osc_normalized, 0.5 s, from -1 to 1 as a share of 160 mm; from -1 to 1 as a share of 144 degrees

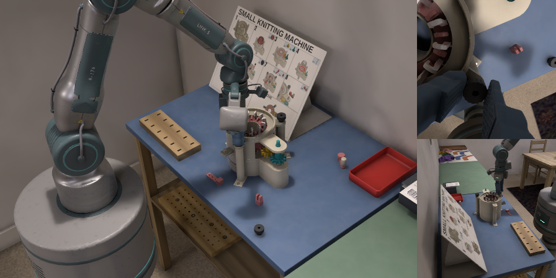R 428 -142 163, -11 -14 -98, -63 -75 18, 25. Base. Camera -309 -1098 1160, 43 64 -63, 79 -61 -8

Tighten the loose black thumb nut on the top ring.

[-0.019, 0.077, -0.001, 0.000, -0.003, -0.443, 0.67, 0.000, 0.000, 0.000]
